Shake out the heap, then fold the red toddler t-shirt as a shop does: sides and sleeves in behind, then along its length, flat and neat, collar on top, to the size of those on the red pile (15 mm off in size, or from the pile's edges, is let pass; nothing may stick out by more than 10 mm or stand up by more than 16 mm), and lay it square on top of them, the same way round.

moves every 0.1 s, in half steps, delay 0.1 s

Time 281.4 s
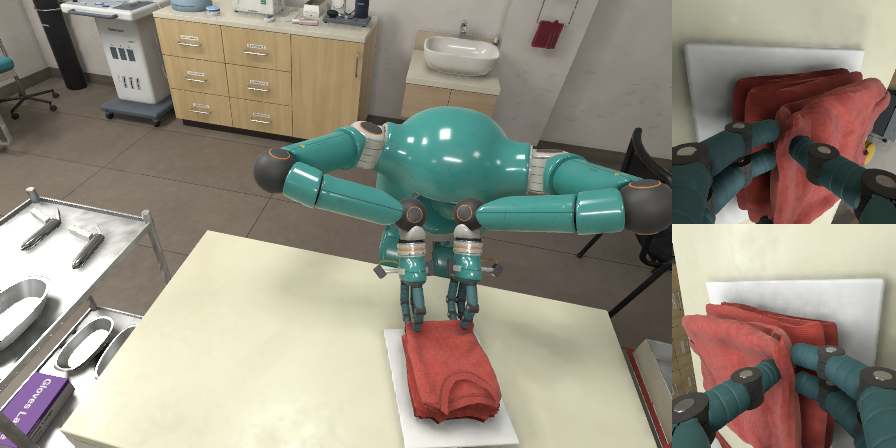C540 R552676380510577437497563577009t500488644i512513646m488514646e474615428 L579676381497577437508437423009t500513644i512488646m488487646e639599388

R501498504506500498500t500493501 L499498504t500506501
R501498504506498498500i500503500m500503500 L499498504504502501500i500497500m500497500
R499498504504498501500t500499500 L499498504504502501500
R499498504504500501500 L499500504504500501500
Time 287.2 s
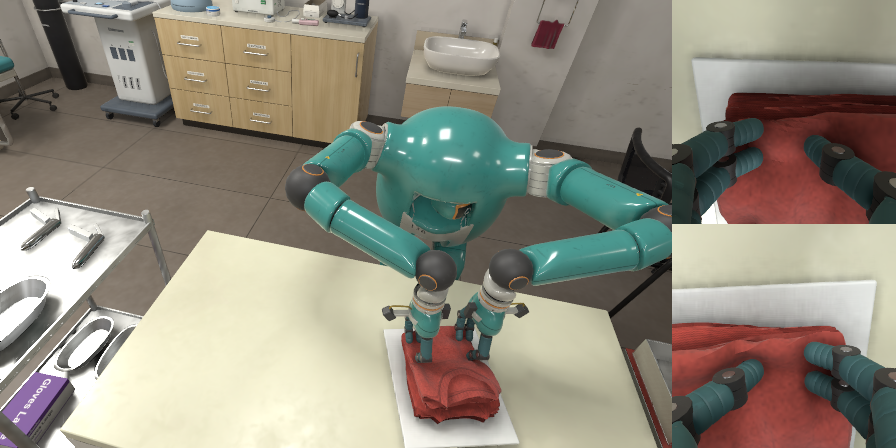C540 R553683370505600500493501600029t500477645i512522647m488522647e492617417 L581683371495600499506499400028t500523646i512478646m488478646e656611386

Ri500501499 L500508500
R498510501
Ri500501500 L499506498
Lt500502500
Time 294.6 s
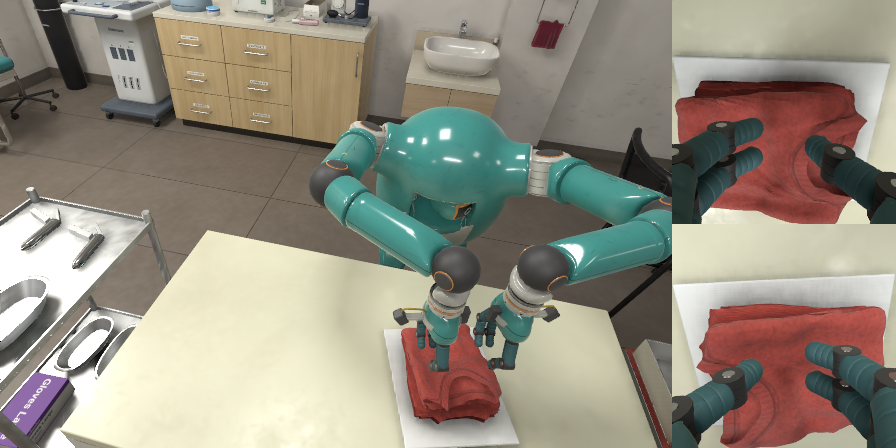C540 R554667355505600501493499600030t500476646i512523647m488523646e505612413 L584667355495600500506500400029t500524646i512477647m488477647e654607387

R504524472 L502524470e491506496
R503528480498502499500 L500530479e493510496
R499532490 L499530490
R499536496500500500500 L499536498
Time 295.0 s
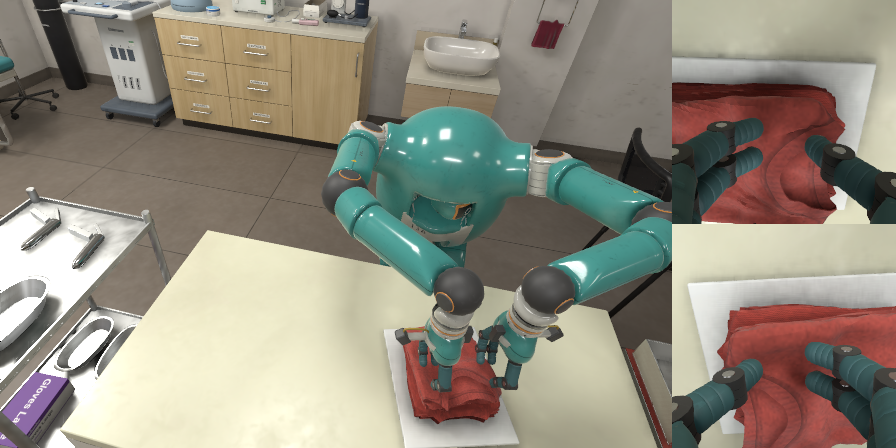C540 R555672349505600501494500600030t500476646i512523647m488523646e510616411 L584672349494600500506501400029t500524646i512477647m488477647e652609386

R501536498 L500536500
R502522499 L500524500
hold
R498500501 L500500500
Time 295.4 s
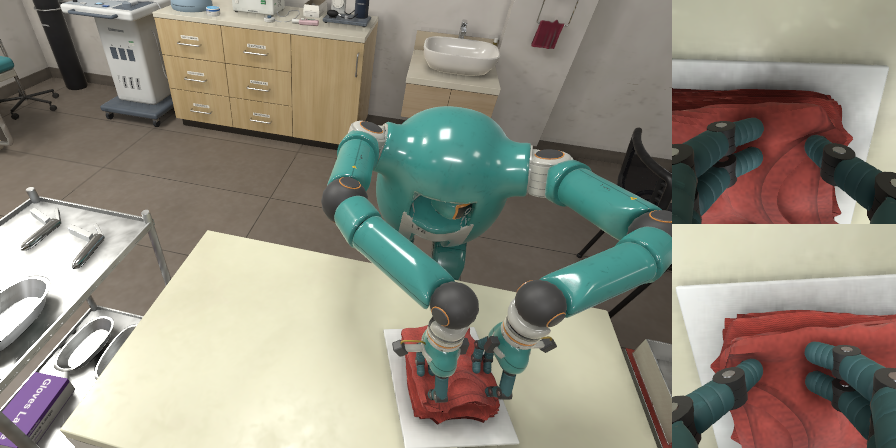C540 R555679348505600501494500600030t500476646i512523647m488523646e510619410 L584679349495600500506501400029t500524646i512477647m488477647e652613385

Rt500500499
hold
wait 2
R500504500 L500504500
R499508498 L501508498
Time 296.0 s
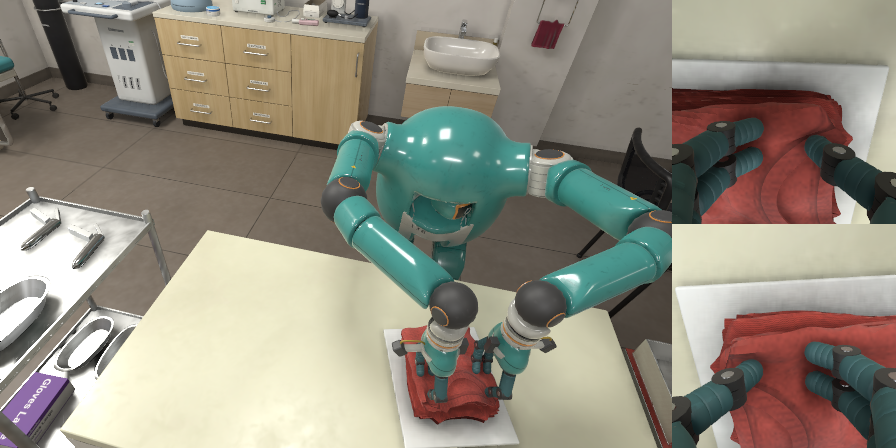C540 R555679348505600501494500600029t500476645i512523647m488523646e510619410 L584679349495600500506500400029t500524646i512477647m488477647e652613385

R499510498 L501508498
R501508496 L501508496498498499500
R500506494t500500501i500500499 L500506494
R500504494m500499500 L500504492500500500500
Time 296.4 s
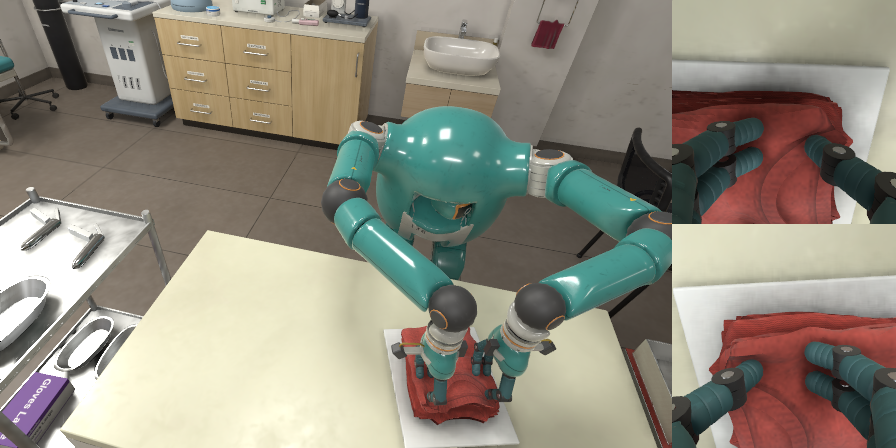C540 R555680348505600501494500600029t500476645i512523647m488523646e511620410 L584680348495600499507500400029t500523646i512477647m488477647e652613385

R500504494 L500504492
R500506494 L500506494
R500508494 L501508496
R501508496 L499508498
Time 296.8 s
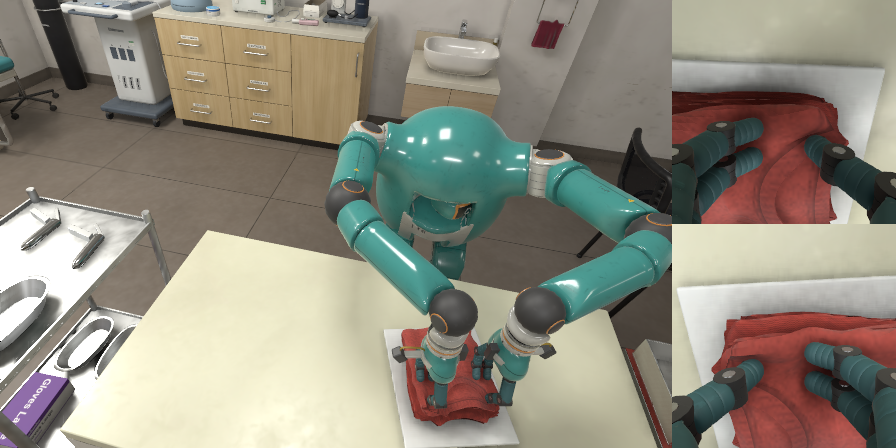C540 R555681346505600501494500600028t500477646i512523646m488522646e512621410 L584681347495600499507500400029t500523646i512477647m488477647e651614384

R499510498t500499500 L499510498
R499512498 L499510498t500501500
R500512500i500500501m500500501 L500510500m500501500
R500512500 L500510500
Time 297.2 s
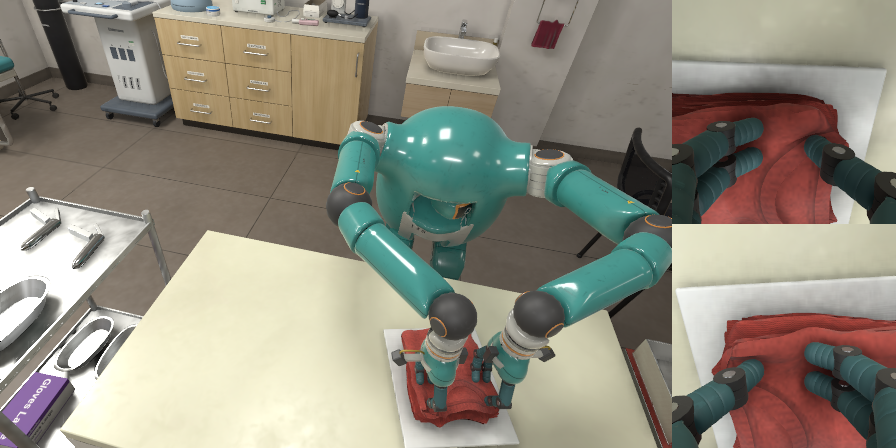C540 R555683346505600500494500600028t500477645i512522646m488522646e513622409 L584683346495600499507500400029t500523646i512477647m488477647e651615384

Li500500499
Rt500498500m500501500 Lt500501500
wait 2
Li500500501m500499500
Ri500501500
Rt500498501
Li500499500
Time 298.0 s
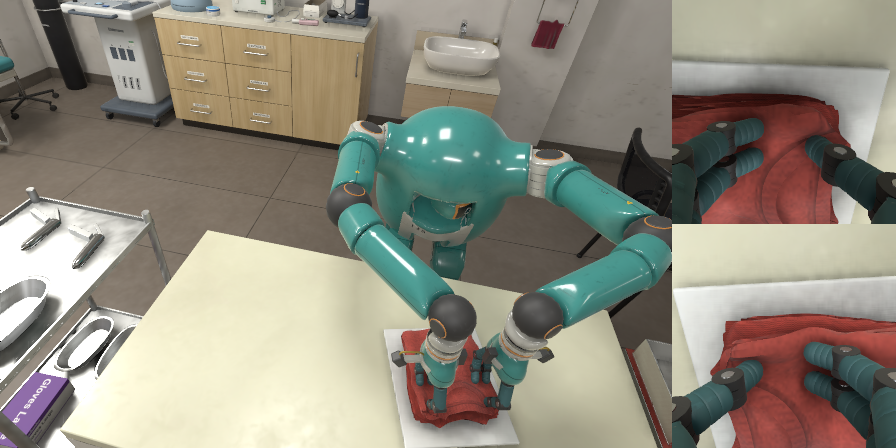C540 R555684346505600500494500600029t500476646i512522647m488522647e513623409 L584684346495600499507500400029t500524645i512478646m488478646e651615384

Li500499500
Rt500499501m500502501
Lm500499501
hold
R500502500 L500502500
R499492498 L502492499i500499501
R499484498 L502480499
R500478500 L500474500
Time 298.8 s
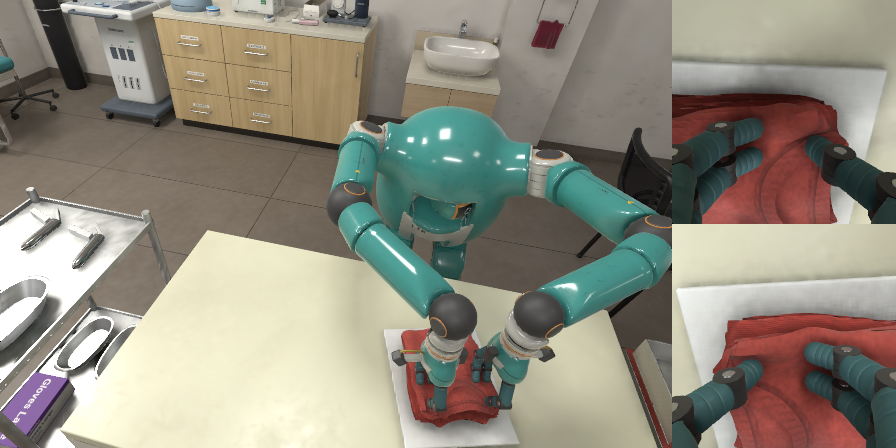C540 R555682346505600501494500600030t500476646i512523647m488523647e513622409 L585682346495600499507500400030t500524645i512477647m488477647e651615384

R500474500498498501500t500499500m500501500 L500474500
R500472500t500500499m500500499 L500472500i500501499
R500472500500500500500t500501499m500499499 L500472500t500499500m500501499
R498472501 L500474500
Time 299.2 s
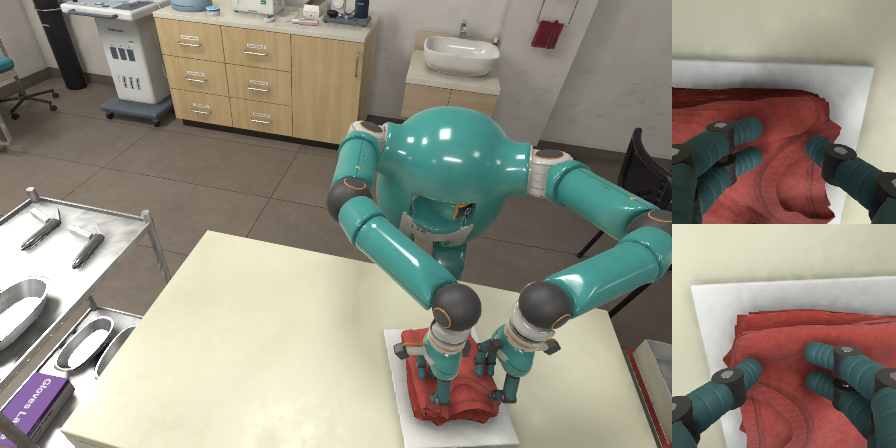C540 R555677346505600500493501600030t500476646i512523647m488523647e513619410 L584676347495600499507500400030t500524645i512477647m488477647e651613385

R501474502 L500474500
R501476502 L499474502
R499476504 L499476504
R498476509 L500478508
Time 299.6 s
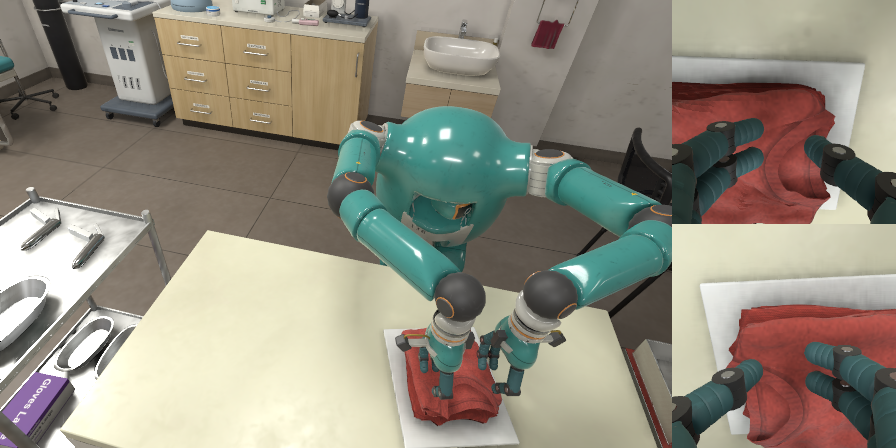C540 R555671346505600500493500600030t500476645i512523647m488523646e513616410 L584671347495600499507500400028t500523645i512478646m488478646e651610385

R499476513 L501478510
R500478515 L500478515
R498480515 L499478517
R499480519 L499478519
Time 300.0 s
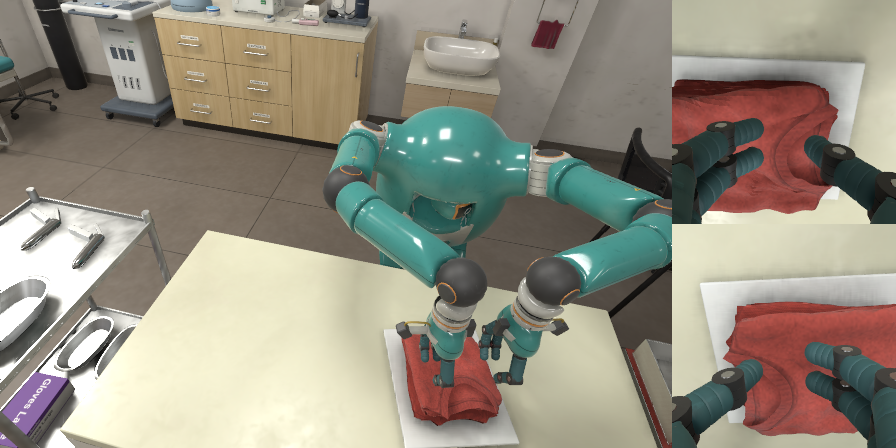C540 R555666349505600500493500600030t500476645i512523647m488523646e511613411 L584666350495600499507500400028t500523645i512478646m488478646e652608386

R499482517 L499482517
R499490511 L499490511
hold
hold
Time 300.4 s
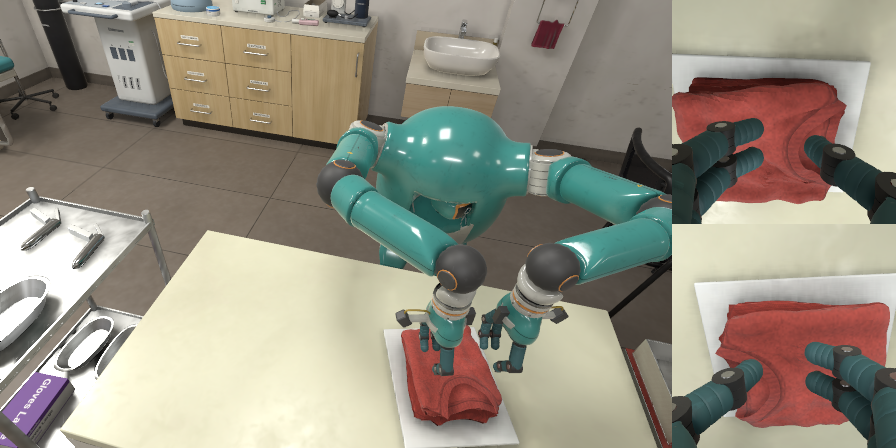C540 R555663352505600500493500600030t500476645i512523647m488523646e508611412 L584662353495600499507500400028t500523645i512478646m488478646e653606387

R497496505t500498500i500502500m500502500 L502498506t500502500i500498500m500498500
R496492514t500495500i500505500m500504500 L502494514t500505500i500495500m500495500
R495488518t500495500i500505500m500505500 L501490518t500506500i500494500m500494500e506484507
R497490518 L501490518t500504500i500496500e508488506
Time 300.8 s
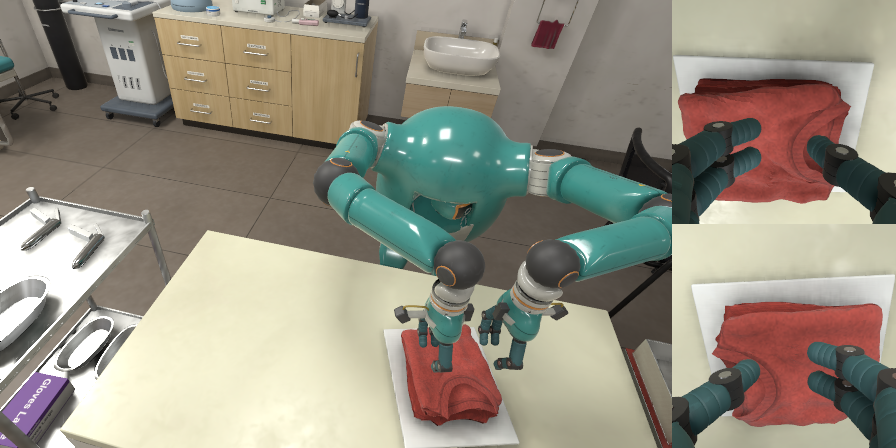C540 R554662354505600500493500600035t500473645i512526647m488525646e506610413 L584662354495600499507500400034t500526645i512475646m488475646e654605387

R496492516t500495500i500505500m500505500 L501490518t500505500i500495500m500495500e505494503
R496492516m500504500 L503494518t500504500i500496500m500496500e505494503
R494492516t500494500i500506500m500506500 L503492518t500506500i500494500m500494500
R495492518t500496500i500504500m500504500e486486508 L503492518t500504500i500496500
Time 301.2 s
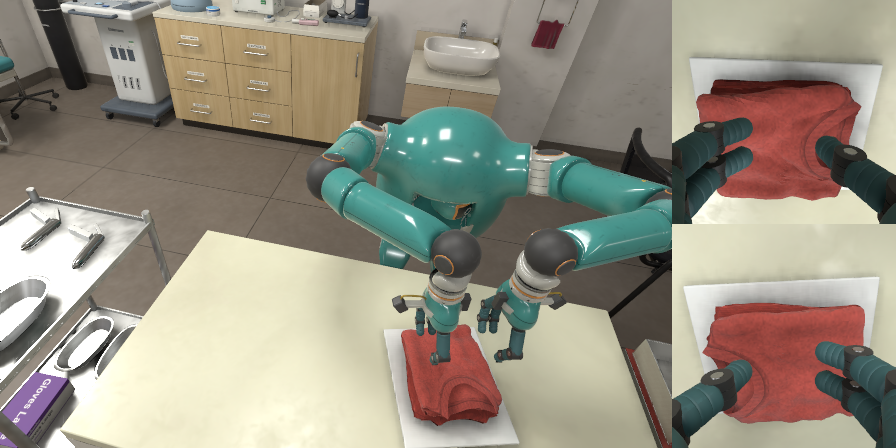C540 R553660357505600500493500600046t500468645i512531647m488530646e502609414 L585660358495600499507500400045t500532645i512469646m488470646e655603388

R495492518t500495500i500506500m500506500 L501492516t500506500i500494500m500494500
R495492518i500504500 L502494516t500504500i500496500
R495492518t500494500i500506500m500506500 L503494518502502499500t500506500i500494500m500494500
R494492516t500496500i500504500m500504500 L503492518t500504500
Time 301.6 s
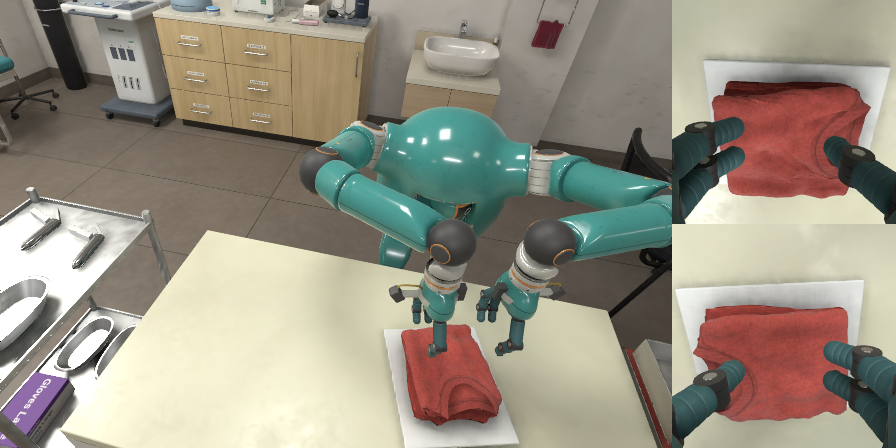C540 R552658361505600500493500600056t500463645i512536647m488536646e499606416 L585658362495600500507500400057t500538645i512464646m488464646e657602389

R494494516t500494500i500506500m500506500 L501492518500500500500t500505500i500494500m500495500
R495494518t500496500i500504500m500504500 L501494518i500496500
R495494518498500499500t500495500i500505500m500505500 L501494518498500499500t500505500i500495500m500495500
R497494518 L501494518
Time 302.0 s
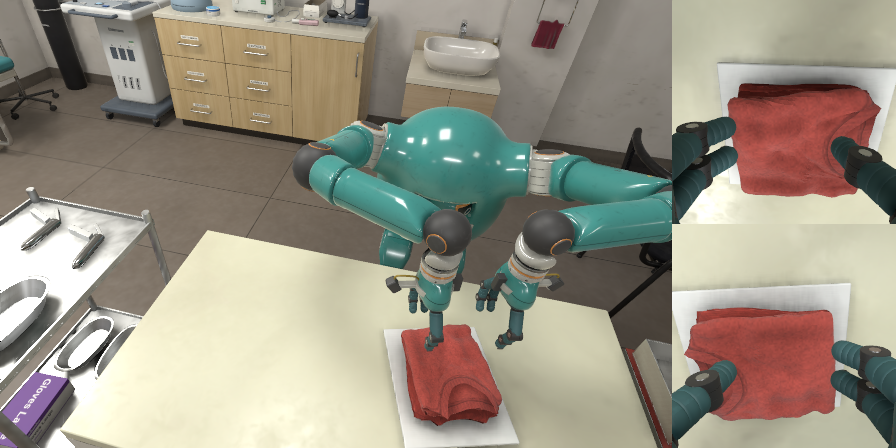C540 R551656365505600500493501600068t500457645i512542647m488542646e495605418 L585657366495600500506500400068t500543645i512458646m488459646e659601390

R495494518t500495500i500505500m500505500 L502494520498500501500t500505500i500495500m500495500
R497494520498500501500 L504496520498500501500
R497494518t500495500i500505500m500505500 L503496518t500505500i500495500m500495500
R495494518 L503494518498500501500
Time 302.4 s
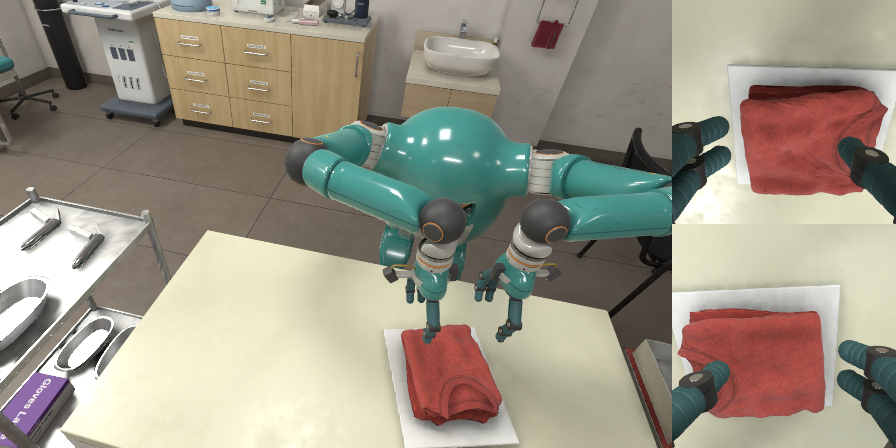C540 R550655369505600498493502600078t500452645i512547647m488547646e491604420 L586655371495600498506498400078t500548645i512453646m488454646e660599391

R495496518498500501500t500495500i500505500m500505500 L503494518t500505500i500495500m500495500
R495496518t500497500i500503500m500503500 L504496520498500499500t500503500i500497500m500497500
R495496520498500499500t500495500i500505500m500505500 L504496520t500505500i500495500m500495500
R495494520t500498500i500503500m500503500 L501496518t500502500i500498500m500497500
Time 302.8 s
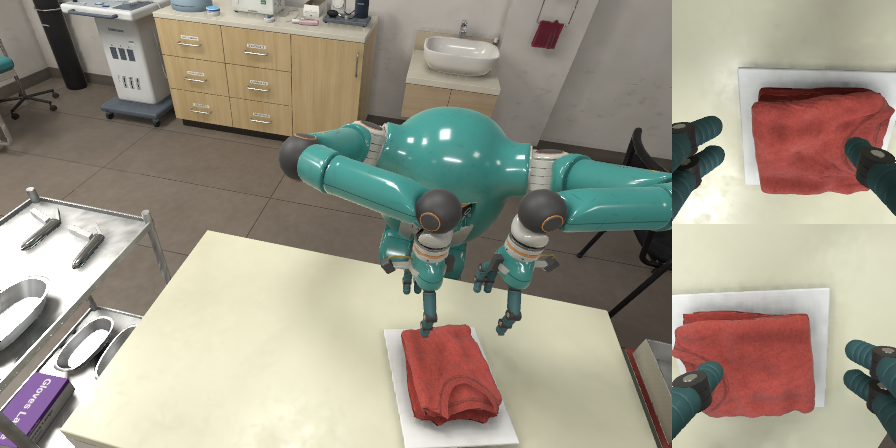C540 R549654373505600497493504600087t500447645i512551647m488551647e488603422 L586654375495600496506496400087t500553645i512449647m488449646e662598392

R495496518498500501500t500495500i500506500m500506500 L501496518498500501500t500505500i500495500m500494500
R497496518m500504500 L503496518i500496500
L503498512m500497500
R499500502
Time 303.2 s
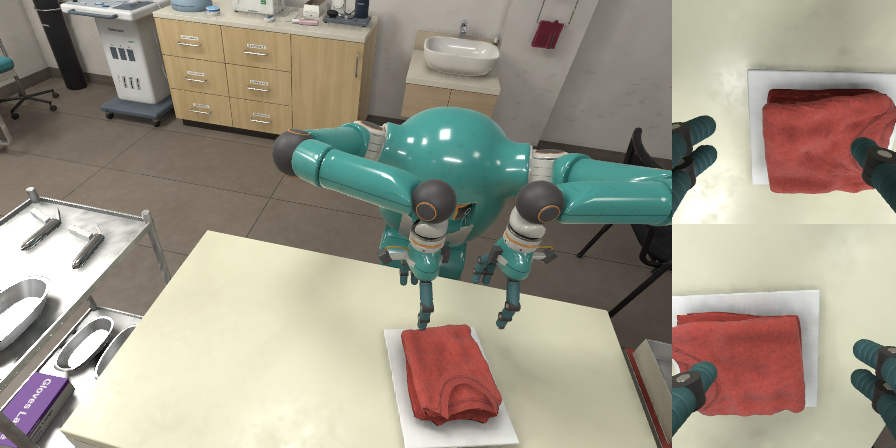C540 R548653377505600495493505600097t500442646i512557647m488557647e485602425 L587653379495600495507495400097t500558646i512444647m488443647e663597393

L500500500
hold
R499498502t500498500i500502500m500502500 L498500499t500499500i500501500m500501500
R489496513501504502500 L492506486501500498500
R477492523503506503500t500497500i500503500m500503500 L484514473503500495500t500497500i500503500m500503500
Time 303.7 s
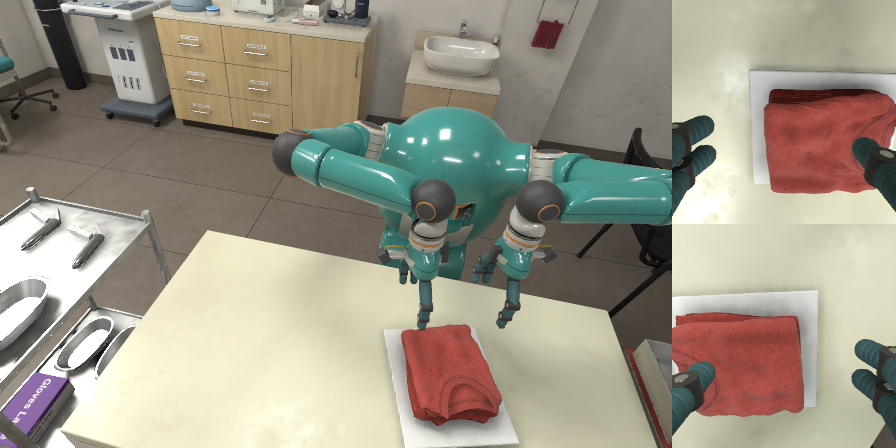C540 R548653378505600495493505600099t500441646i512558647m488557647e485602425 L587653379495600495507495400098t500558646i512443647m488443647e663597393

R470490527505506503500t500497500m500503500 L481518470503500497500t500494500
R470490527503506503500t500496500i500503500m500504500 L481518470503500497500t500497500i500503500m500503500e473504491
R470490527503506503500 L483518469503500497500t500497500i500504500m500504500
R470490525505506503500t500497500i500504500m500503500 L482518472503500497500t500489501i500510501m500510501
